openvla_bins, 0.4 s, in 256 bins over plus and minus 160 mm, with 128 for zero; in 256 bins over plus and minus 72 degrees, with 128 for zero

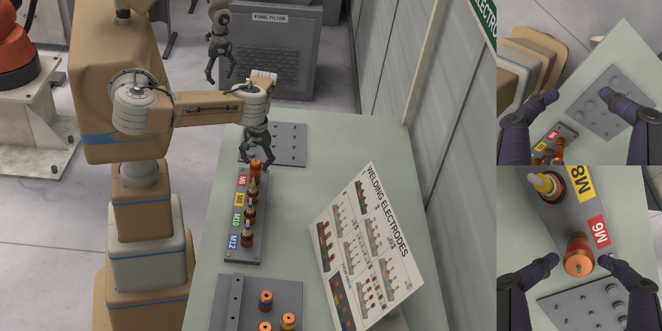R 24 -6 1745, -4 75 66, -86 -36 36, 47, tips 0 -33 146, 0 31 146. L -97 -308 1893, -3 75 66, 79 -38 47, 49, tips 0 33 146, 0 -33 147. Base. Camera 1245, 4 -75 -66

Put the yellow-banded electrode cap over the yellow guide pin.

129 116 117 128 128 128 102 128 128 128 128 128 128 128 128 128 128 128 128 100 128 128 128 128 128 128 128 128 128
